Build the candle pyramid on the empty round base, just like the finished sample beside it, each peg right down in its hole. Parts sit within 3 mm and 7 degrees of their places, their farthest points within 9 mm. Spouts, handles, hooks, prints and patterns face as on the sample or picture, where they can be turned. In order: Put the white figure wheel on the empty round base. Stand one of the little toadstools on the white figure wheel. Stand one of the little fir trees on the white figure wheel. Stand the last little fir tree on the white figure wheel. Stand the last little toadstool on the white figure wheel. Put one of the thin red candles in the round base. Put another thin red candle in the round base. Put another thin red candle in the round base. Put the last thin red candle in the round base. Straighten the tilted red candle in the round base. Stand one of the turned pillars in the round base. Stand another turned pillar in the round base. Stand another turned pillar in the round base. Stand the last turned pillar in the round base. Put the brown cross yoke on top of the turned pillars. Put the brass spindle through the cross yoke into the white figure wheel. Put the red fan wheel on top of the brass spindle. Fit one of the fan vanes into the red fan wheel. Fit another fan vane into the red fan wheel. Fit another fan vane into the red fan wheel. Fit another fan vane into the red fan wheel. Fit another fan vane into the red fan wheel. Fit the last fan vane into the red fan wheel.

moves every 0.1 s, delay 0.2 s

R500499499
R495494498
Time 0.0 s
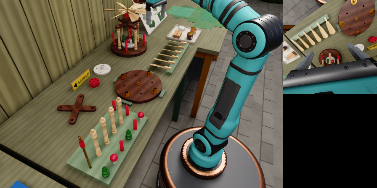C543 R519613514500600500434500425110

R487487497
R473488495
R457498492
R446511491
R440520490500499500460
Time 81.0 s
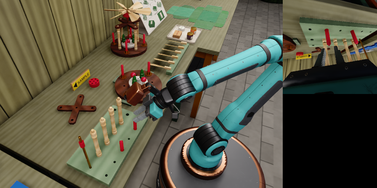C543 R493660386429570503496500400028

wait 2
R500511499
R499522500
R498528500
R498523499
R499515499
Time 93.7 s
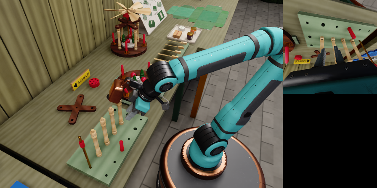C543 R485654379444583503496501400028

R489512452500499514500
R492515466500499511500
R496514481
R498508491499500503500
R500502497
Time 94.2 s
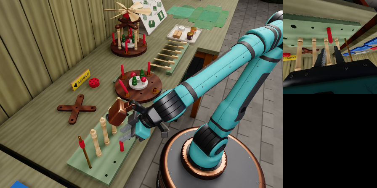C543 R480660361430571503497501400028

hold
hold
R501511500
R500522500
R500527500
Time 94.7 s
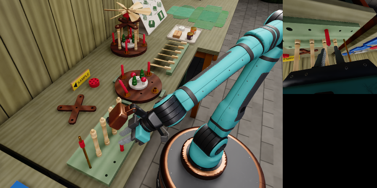C543 R480661360429571502496500400028

R500523499
R501515499
R501508499
hold
hold
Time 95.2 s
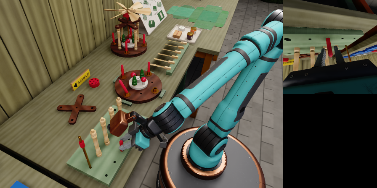C543 R480670360429571502496500400028

hold
R501499500500500500481
hold
hold
hold
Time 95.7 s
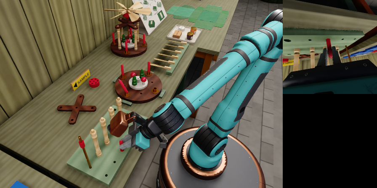C543 R480670360429571502496500400013

R501492499
R501480499501500500495
R501470499
R500467499
R500475500
R500485499
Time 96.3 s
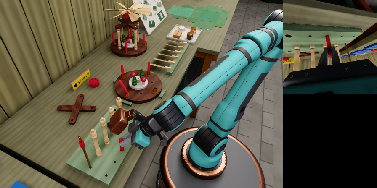C543 R480664360429571503496500400013

hold
R501498499
hold
hold
R507493515
R514488531
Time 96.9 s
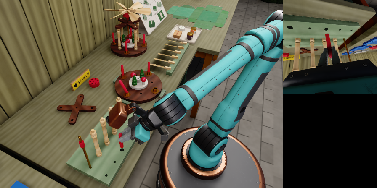C543 R480659360429571503496500400013

R522486549
R525490557
R526494560
R525496559
R524497555
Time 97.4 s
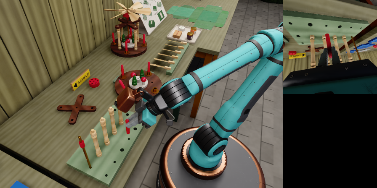C543 R488655379429571502497500400013

R521497550
R519498546
R517499542
R516499539
R515498537
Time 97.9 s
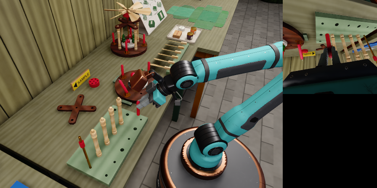C543 R497654401429571502497500400013

R515499537
R514499536
R514499535
R513499535
R514499535
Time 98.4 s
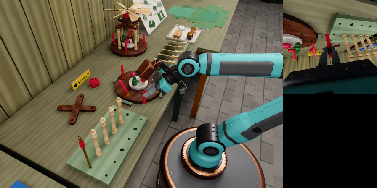C543 R504653417429570502497500400013

R514500535
R514500535
R514501536
R514502537
R514503538
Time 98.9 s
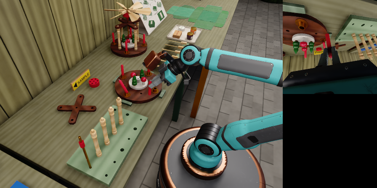C543 R511653433429570502497500400013

R514504538
R513509533
R510514525
R506512515
R503507507
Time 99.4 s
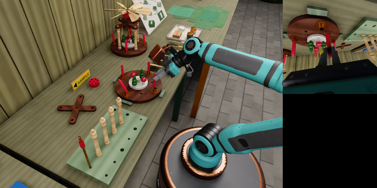C543 R516656446429570503497500400013

hold
hold
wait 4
R500503500
R500506500
R500508500
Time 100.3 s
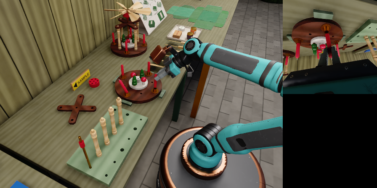C543 R517658448429571503496500400013

R501509500
R501510500
R500513500
R500515500
R500516500
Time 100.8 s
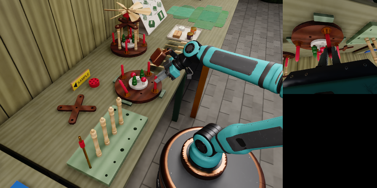C543 R517662448429570503496501400013

R500513500
hold
hold
hold
R499502500
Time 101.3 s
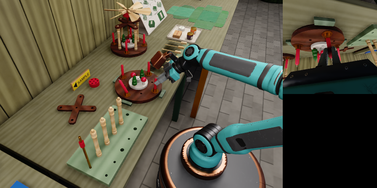C543 R517665448428570503496501400013

R499500500499500499510
hold
R500499500
hold
R501496500
R500486500
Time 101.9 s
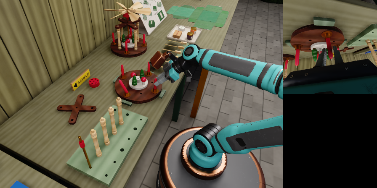C543 R517665448429570503496500400023

R500473500500500499500
R499463500500500497500
R498462500500500495500
R491468499499500490500
R483475497499501485500
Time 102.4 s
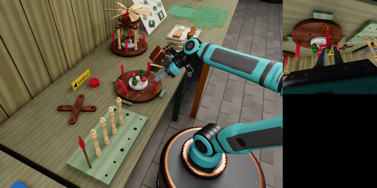C543 R517653448432573503496500400023

R474482496499502482500
R468487495500502481500
R462492494499502481500
R456496493499501480500
R451499492498501479505
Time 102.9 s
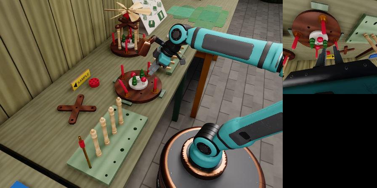C543 R506647446452588503494500400023

R448501491498501478500
R448503491498502477500
R452505491498502478500
R458508491498502480500
R471511493498501484500
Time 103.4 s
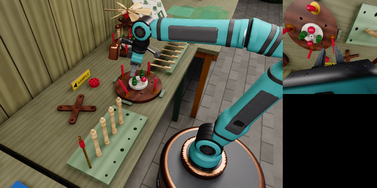C543 R484648443484599502491500400028

R483513495499501489500
R494509498
R499504499500500498500
hold
hold
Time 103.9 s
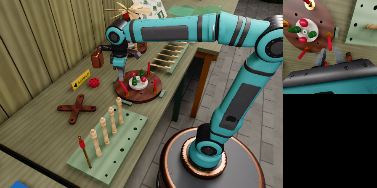C543 R476652441500600500490500401028

hold
hold
hold
R501498500
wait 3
R500511500
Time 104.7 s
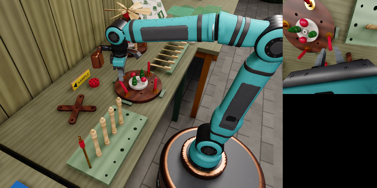C543 R476652441500600500490500400028

R499523500
R498530500
R498528500
R499519500
R500511500
hold
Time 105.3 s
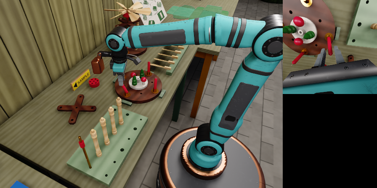C543 R475662441500600500490500400028

hold
hold
R501499499500500500481
hold
hold
hold
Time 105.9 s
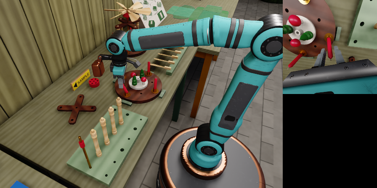C543 R475664441500600500490500400018

R501497500500500502500
R502495500500500505495
R504493500501500510500
R507491499501500515500
R509492499502500519500
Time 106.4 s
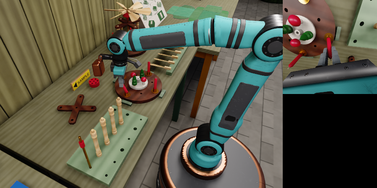C543 R475663441495600500490500400013

R510493499502500522500
R509494499502500521500
R508495499502500518500
R505496499501500512500
hold
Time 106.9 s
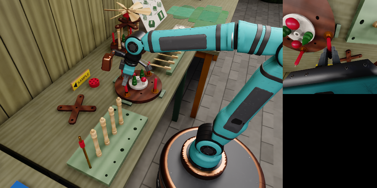C543 R479660441465594503490500400013

hold
R501499500
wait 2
R501499499
R501499499
hold
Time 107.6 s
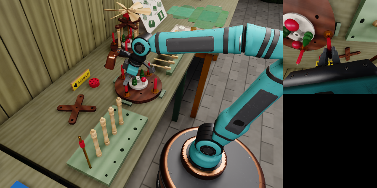C543 R479660441462592503490500400013

hold
R501503500
R500507500
R500512500
R500514499
R501516499
R501517499
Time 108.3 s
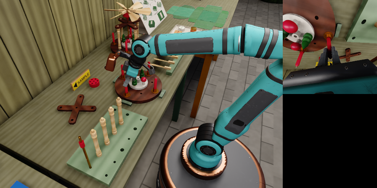C543 R479663441462592503490500400013

R501514499
hold
R501505500
hold
hold
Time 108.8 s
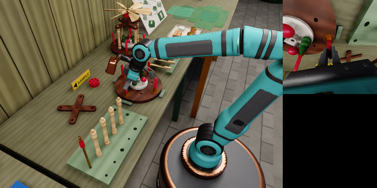C543 R480667441461592503490500400013

R500502500
R500499499500501499510
hold
R500498499
R501498500
R501496500
R501486500
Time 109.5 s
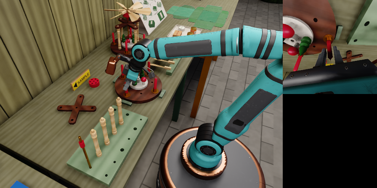C543 R479667441462592504490500401023

R501473500
R501464499
R501461498
R501460491500503497500
R501459482499506493500
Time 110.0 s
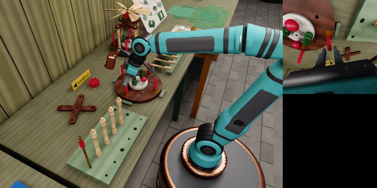C543 R479655441462592504489500401023

R500463467499509489500
R499467454498511487500
R498474445497511487500
R498478440497511488512
R498482438496511488500
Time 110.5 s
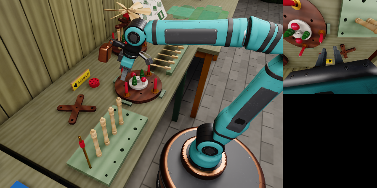C543 R479641427476597506477500403023

R497484437496511488500
R497488440495510489500
R498492445495509490500
R499501458496508491500
R500507472496506493500
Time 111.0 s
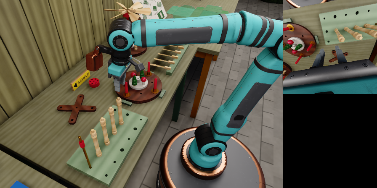C543 R477635401494600503462500408035

R501509486
hold
hold
R501499499
hold
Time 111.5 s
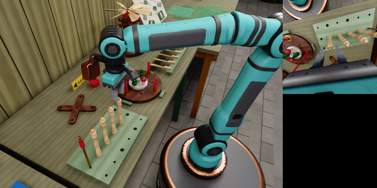C543 R477637394500600500457500410035

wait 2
R501512500
R501524500
R501531500
R501527500
R501518500
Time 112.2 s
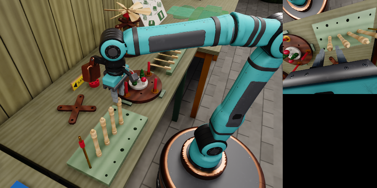C543 R477643394500600500457500410035

R501510500
hold
hold
hold
R501499499500500500474
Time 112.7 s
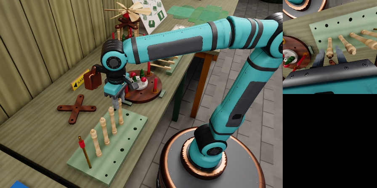C543 R477649394500600500457500410035

hold
hold
hold
R501494500
R502484500
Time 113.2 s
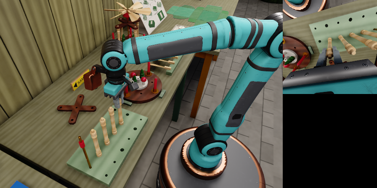C543 R477649394500600500457500410020

R502476500
R502474500
R501480500
R501488500
hold
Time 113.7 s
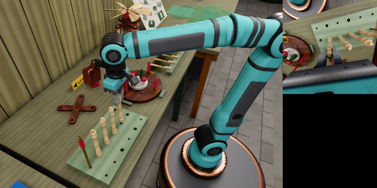C543 R477641394500600500457500410020

R501498500
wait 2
R502482503
R503465508
R505452520
R507452533
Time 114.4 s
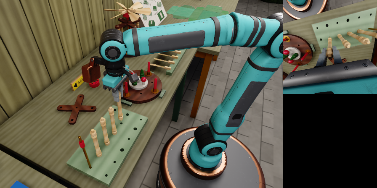C543 R477638394500600500457500410020

R508461547
R510471556
R511482561
R512490564
R511494565
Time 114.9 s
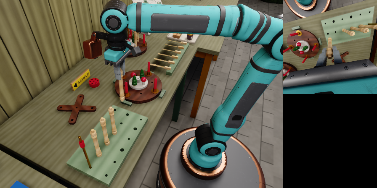C543 R480621411500600499457499410020

R511496566
R511497565
R512498566
R512498565
R512499566
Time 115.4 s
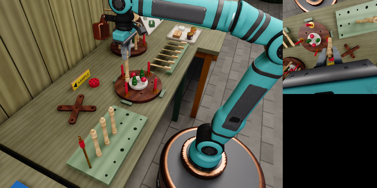C543 R485618442500600499457499410020

R511503565
R511510564
R510522559
R509534552
R507546540
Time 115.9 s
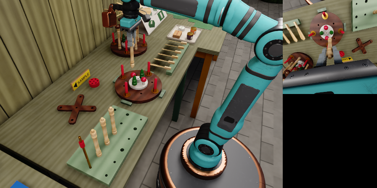C543 R489620467500600499457499410020

R506553528
R503550515
R502541507
R501524501
hold
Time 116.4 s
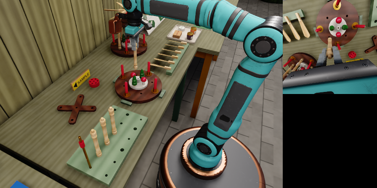C543 R491640482500600499457499410020

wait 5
R500499499
hold
hold
hold
hold
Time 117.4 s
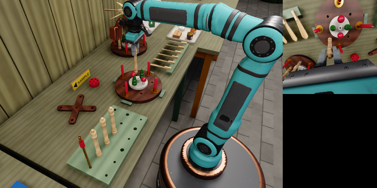C543 R491644482500600500457500410020

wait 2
R501503500
R501507501
R501510501
R501511500
R501514499
R501516499
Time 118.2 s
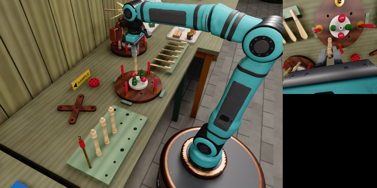C543 R491647482500600500457500410020

R500514499
hold
hold
hold
R501502500
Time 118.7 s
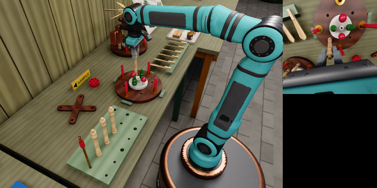C543 R491650482500600500457500410020

R501499500500500500510
hold
R501498499
hold
R501495499
R500485500
R500473500
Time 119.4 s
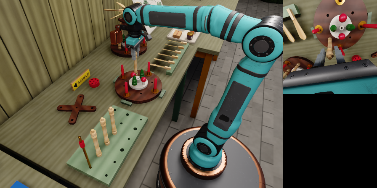C543 R491650482500600500457500410030

R501463499
R501462495
R498469483
R494478468
R491487451
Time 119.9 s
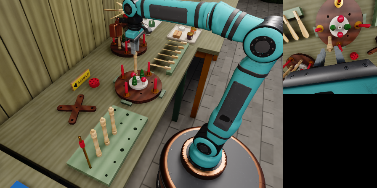C543 R491638481500600500457500410030

R489492441500500500505
R488495435
R488497434
R488498434
R488498433
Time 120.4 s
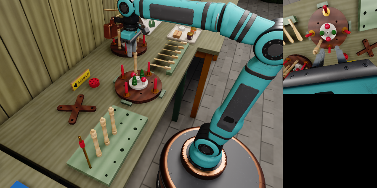C543 R487633459500600501457501410035

R488499433
R487499433
R487499433
R487499433
R488499433
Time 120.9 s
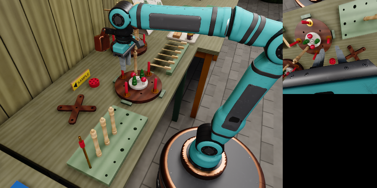C543 R480633428500600501457501410035

R488499434
R488499434
R487500434
R487502436
R488505440
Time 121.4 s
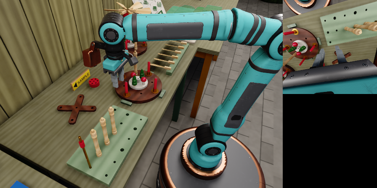C543 R475633402500600501457501410035

R492510454
R495514468
R498512484
hold
hold
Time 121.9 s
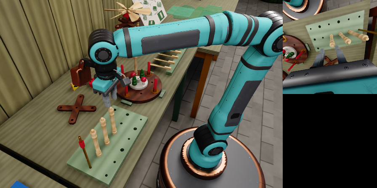C543 R471637382500600501457501410035

hold
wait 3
R502499501
hold
hold
hold
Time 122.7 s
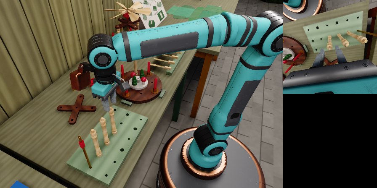C543 R471638381500600500457500410035

R501512500
R501524500
R501530500
R501526500
R502518500
R502510500
